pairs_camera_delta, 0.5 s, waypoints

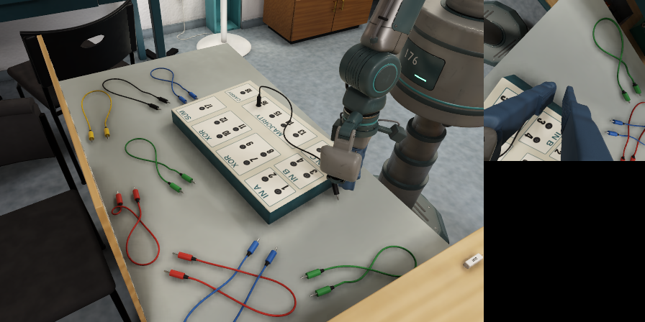R 222 44 768, 3 80 60, -51 53 -68, 16. Base. Camera 1402, 3 -72 -70

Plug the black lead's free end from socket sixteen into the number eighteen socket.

position x=-5 y=+9 z=+21 rotation rx=-0.2 ry=+30.2 rz=+21.9
